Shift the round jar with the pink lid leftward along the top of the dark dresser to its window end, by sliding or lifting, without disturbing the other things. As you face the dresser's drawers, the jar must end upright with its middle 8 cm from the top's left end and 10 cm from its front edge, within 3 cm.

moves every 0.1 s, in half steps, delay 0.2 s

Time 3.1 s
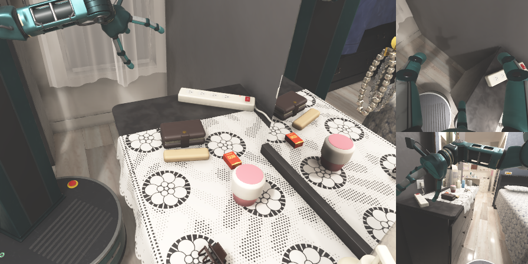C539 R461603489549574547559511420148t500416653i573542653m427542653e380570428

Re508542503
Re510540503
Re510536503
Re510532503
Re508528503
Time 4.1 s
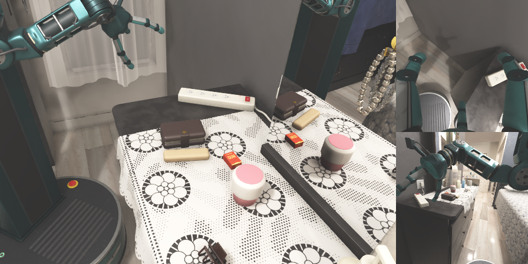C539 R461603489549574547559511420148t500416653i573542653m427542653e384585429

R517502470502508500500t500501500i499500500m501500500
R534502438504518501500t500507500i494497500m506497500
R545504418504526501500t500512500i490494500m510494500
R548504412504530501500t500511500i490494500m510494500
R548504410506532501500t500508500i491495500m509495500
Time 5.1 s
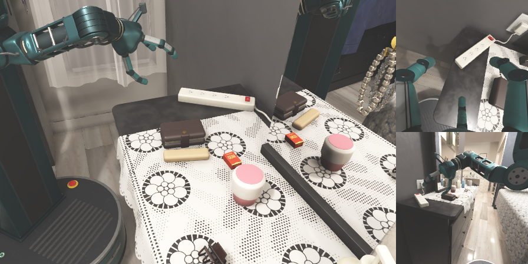C539 R480604454564572528521519404116t500434653i558533653m442533653e385585431

R545502420504536501500i496498500m504498500
R544502422504536501500t500511501i484491500m516491500
R544502424504536501500t500502500i497498500m503498500
R542502422506536501500t500498499i504503499m496503499
R544502422506536501500t500495499
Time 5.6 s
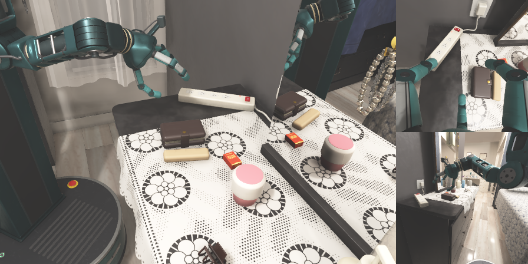C539 R493605432569572510488525404096t500440653i547527653m453527653e390585430

R544504422506536501500
R547502418504536501500i502501500m498501500
R547502416504536501500
R548502414506534501500
R550502413506534501500
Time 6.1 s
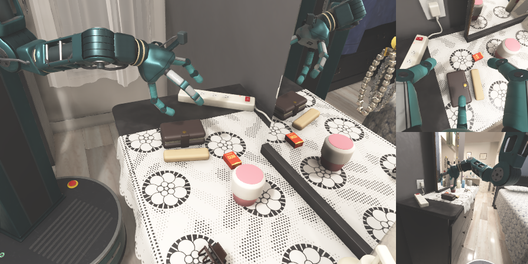C539 R505606409568572491457530415112t500436652i556532652m444532652e400584426

R550502411504534501500
R550502413504530501500
R550502413504524501500
R548502414502518500500
R542502425500512500500
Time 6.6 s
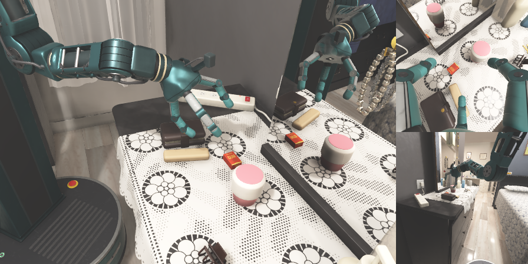C539 R519606385563574477435533432112t500436652i556532652m444532652e414580417

R533502440500504500500
R517500466
hold
hold
hold
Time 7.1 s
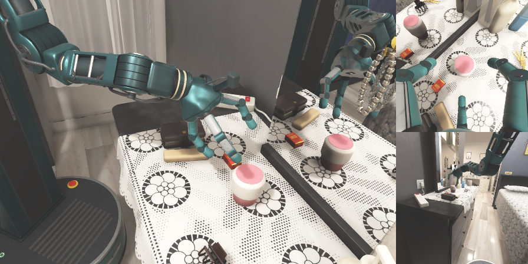C539 R526607372562574474432534435112t500436652i556532652m444532652e422575410

hold
hold
R514532490t500504500i497498500m503498500
R527562480t500505501i495497501m505497501
R532570477t500512500i486492500m514492500
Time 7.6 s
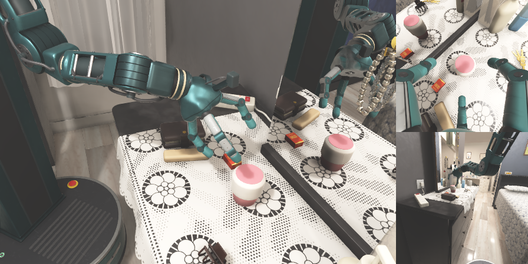C539 R527609371562574474432534435110t500436652i555532652m445532652e423575409

R527560480t500501500i496498500m504498500
R514536486t500497500i503502500m497502500
hold
hold
hold
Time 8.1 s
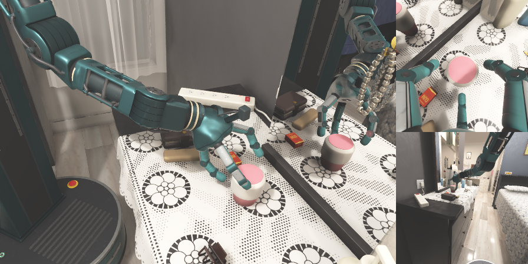C539 R532622367562574474432534435102t500440653i551530653m449530653e430570405

hold
hold
R510518498500500502500t500504500i498499500m501499500
R517532495t500510500i494496500m506496500
R515532494t500512500i491495500m509495500
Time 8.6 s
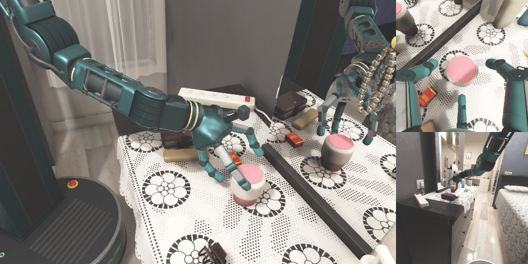C539 R533623367561575474432533435103t500440653i552530653m448530653e431569404

R509526495i490494500m510494500
R502514498t500505500i490494500m510494500
R500504500t500508500i490494500m510494500
Rt500502499i497498499m502499499
Rt500507498i491495498m506496498
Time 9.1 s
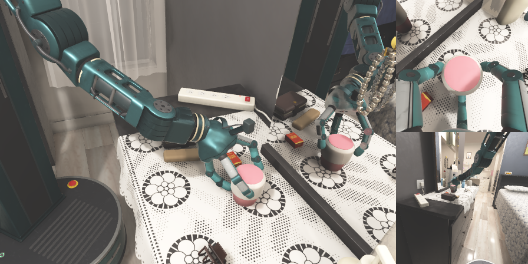C539 R535629366561575474432533435076t500453653i541524653m461522653e437564401

Rt500512497i484491496m513493496
Rt500513498i483490496m514492497
hold
hold
Rm512493497
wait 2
R479500503502498500500
R455498505502496502500
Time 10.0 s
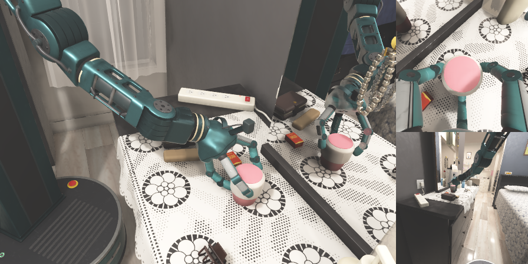C539 R535629366561575474432533435073t500454652i540523652m463521652e437564401

R430500507501492504500
R415500511502486502500
R405500512502482502500
R401500511501480504500
R399500511501480504500i484489496m510494498
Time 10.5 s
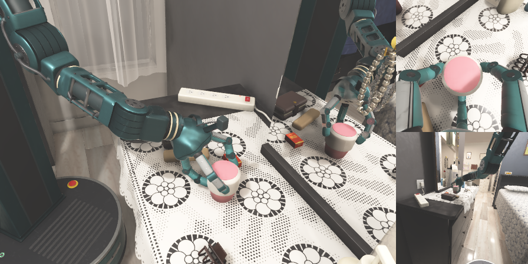C539 R517628369561577481438532429072t500454652i540523652m464521652e419576407

R399500513499480504500i484489496
R400500519500478502500i484489496
R404500530500476500500i484489496
R412502545500476500500i484489496
R422502559500476500500i484489496
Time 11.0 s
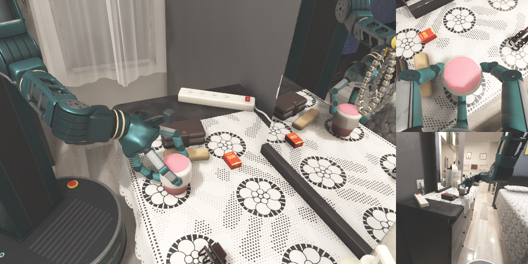C539 R490628374562578493453531418072t500454652i540523652m464520652e403582413

R436500573502476502500i484488496
R448500585502476502500i484488496
R458502591500476500500i484488496
R464500592500476500500i485488496
R467500594502476500500i485488496m510495498
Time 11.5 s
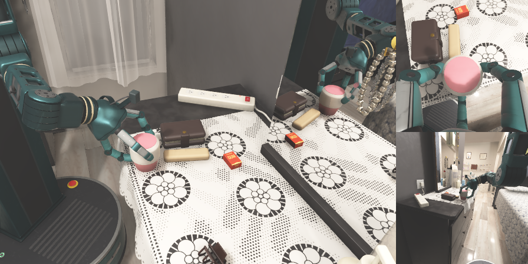C539 R473628394562578507471531409072t500454652i540523652m465520652e392585426

R471502595502476500500i485488496
R477500596500478500500i485488496
R487500599500480500500i485487496m510495498
R499500599502480498500i485487496m510495498
R507500596502482498500i485487496m510495498
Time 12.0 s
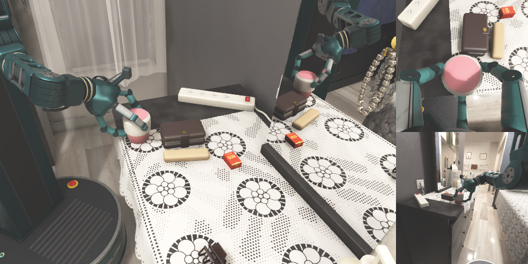C539 R466628421559579519490530405072t500454652i540523652m465520652e381585437

R513500587502486500500i485487496m510495498
R517500575502490500500i485487496m510495498
R517500559i485487496m510495498
R514500543500498498500i485487496m510495498
R507500521i485487496m510495498
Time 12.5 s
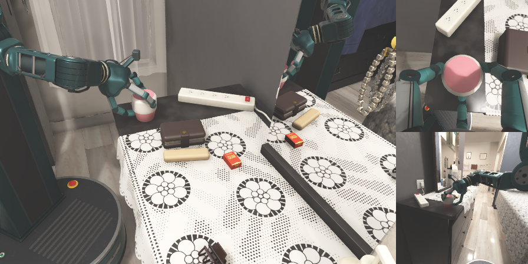C539 R469628443556579526501531405072t500454652i540523652m465520652e376584436

Ri485487496m509495498
Rt500512498i485486496
Ri485486495
Rt500509498i489490497m507497499
Rt500503500i496496500m502499500
Rt500499500i501500500m499500500
R500498500t500499500i501501500m499501500
R498496498t500499500i501501500m498501500
R498496498t500498500i502501500m498501500
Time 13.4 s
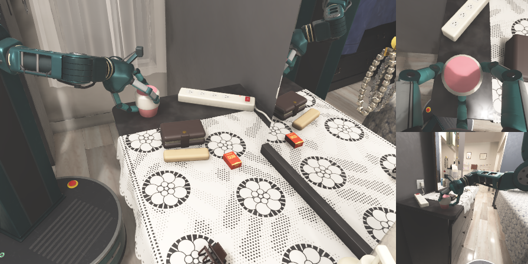C539 R470628446556578526502531405075t500453652i541524653m463521652e375584435

R496492497t500495500i504503500m494504500
R490480497t500488500i509505500m488507501
R487462494t500484500i512507500m484509501
R485440494500500502500t500489500
R485426492499500504500t500496500
